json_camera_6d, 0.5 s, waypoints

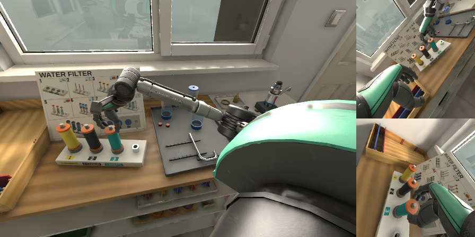R -244 30 539, -5 76 65, -92 -28 26, 43, tips 15 18 125, 24 76 126, 7 76 125, -10 41 59, -21 40 54. L -453 114 264, -4 77 64, -16 62 -77, 50, tips 15 -14 124, 21 -79 125, 4 -79 125, -12 -80 122, -27 -82 109. Base. Head -45 37. Camera 541, 5 -77 -64
{"right": {"position": [-0.244, 0.030, 0.539], "rotation": [-0.382, 0.586, -0.715, -0.923, -0.282, 0.263], "gripper": 0.043, "thumb": [0.015, 0.018, 0.125], "index": [0.024, 0.076, 0.126], "middle": [0.007, 0.076, 0.125], "ring": [-0.010, 0.041, 0.059], "little": [-0.021, 0.040, 0.054]}, "left": {"position": [-0.453, 0.114, 0.264], "rotation": [0.986, 0.133, -0.096, -0.159, 0.624, -0.765], "gripper": 0.050, "thumb": [0.015, -0.014, 0.124], "index": [0.021, -0.079, 0.125], "middle": [0.004, -0.079, 0.125], "ring": [-0.012, -0.080, 0.122], "little": [-0.027, -0.082, 0.109]}, "base": [0.000, 0.000, 0.000], "head": [-0.792, 0.643]}

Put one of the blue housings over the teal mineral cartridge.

{"right": {"position": [-0.212, -0.024, 0.548], "rotation": [-0.279, 0.609, -0.743, -0.959, -0.216, 0.183], "gripper": 0.066, "thumb": [0.015, 0.006, 0.125], "index": [0.024, 0.087, 0.126], "middle": [0.006, 0.088, 0.126], "ring": [-0.010, 0.041, 0.064], "little": [-0.021, 0.039, 0.059]}, "left": {"position": [-0.452, 0.114, 0.264], "rotation": [0.986, 0.133, -0.096, -0.159, 0.624, -0.765], "gripper": 0.050, "thumb": [0.015, -0.014, 0.124], "index": [0.021, -0.079, 0.125], "middle": [0.004, -0.080, 0.125], "ring": [-0.012, -0.080, 0.122], "little": [-0.027, -0.082, 0.109]}, "base": [0.000, 0.000, 0.000], "head": [-0.792, 0.643]}
